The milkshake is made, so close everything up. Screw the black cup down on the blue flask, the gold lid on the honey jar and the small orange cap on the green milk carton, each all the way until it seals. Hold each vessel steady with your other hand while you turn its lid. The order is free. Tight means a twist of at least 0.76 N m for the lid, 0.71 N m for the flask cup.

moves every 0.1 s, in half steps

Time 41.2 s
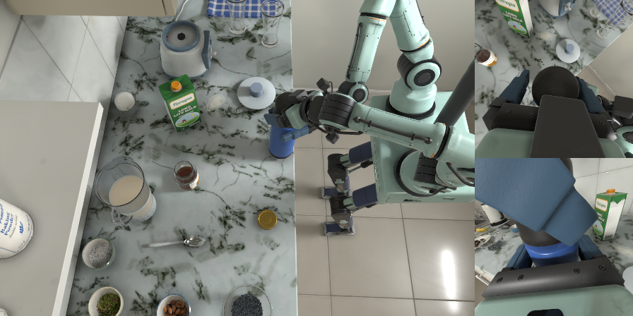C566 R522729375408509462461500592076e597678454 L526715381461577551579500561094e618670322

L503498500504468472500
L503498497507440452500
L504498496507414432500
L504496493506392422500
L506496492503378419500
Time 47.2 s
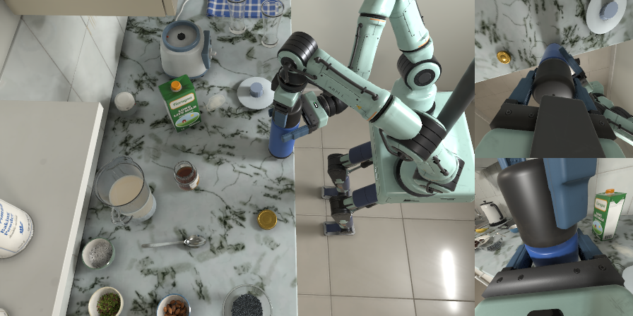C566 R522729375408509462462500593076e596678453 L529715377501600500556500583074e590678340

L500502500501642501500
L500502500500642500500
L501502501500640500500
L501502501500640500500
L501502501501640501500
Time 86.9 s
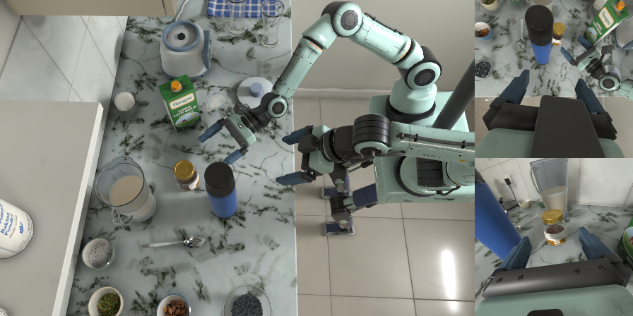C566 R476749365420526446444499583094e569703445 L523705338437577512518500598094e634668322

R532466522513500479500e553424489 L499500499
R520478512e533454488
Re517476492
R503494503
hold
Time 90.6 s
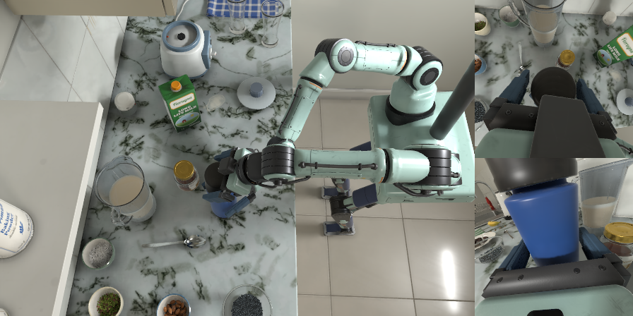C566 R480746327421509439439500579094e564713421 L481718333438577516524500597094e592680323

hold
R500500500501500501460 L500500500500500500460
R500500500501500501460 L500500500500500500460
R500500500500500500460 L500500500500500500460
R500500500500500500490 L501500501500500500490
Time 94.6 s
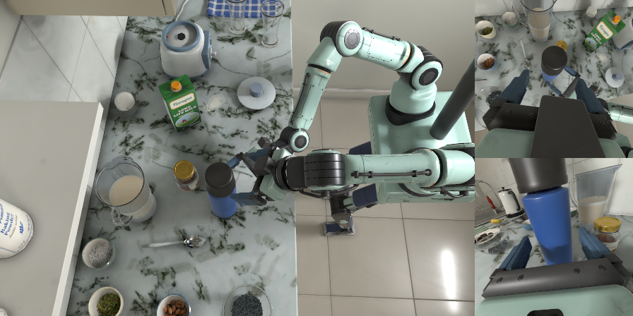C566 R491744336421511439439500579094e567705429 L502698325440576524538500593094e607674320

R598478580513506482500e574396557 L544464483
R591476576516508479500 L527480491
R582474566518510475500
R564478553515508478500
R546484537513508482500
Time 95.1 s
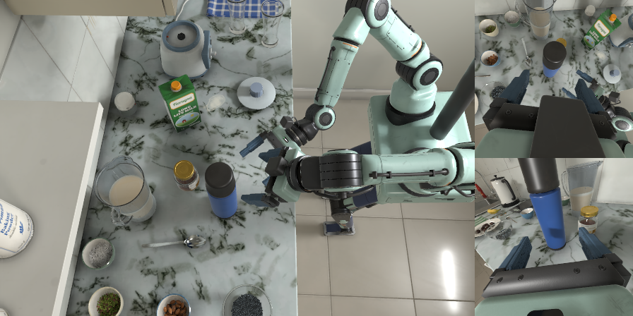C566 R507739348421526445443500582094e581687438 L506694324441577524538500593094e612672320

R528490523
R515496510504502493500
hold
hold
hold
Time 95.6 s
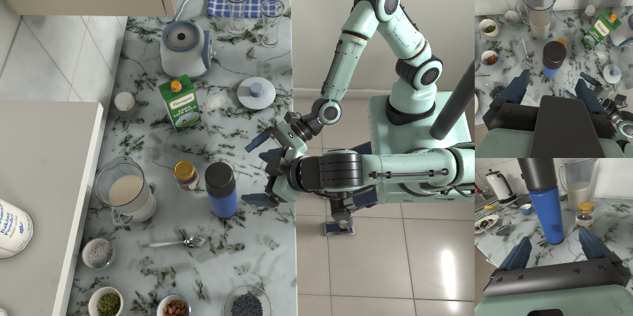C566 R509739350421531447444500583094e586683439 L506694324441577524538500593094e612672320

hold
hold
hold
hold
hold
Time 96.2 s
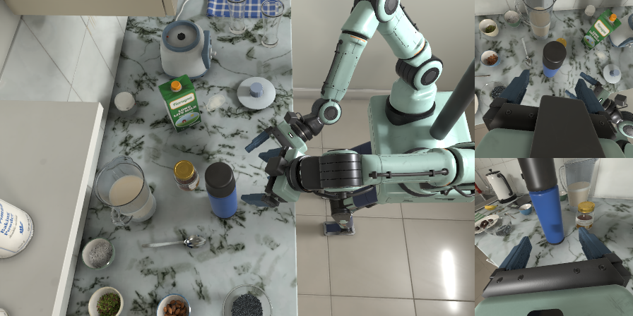C566 R509739350421531447444500583094e586683439 L506694324441577524538500593094e612672320

done
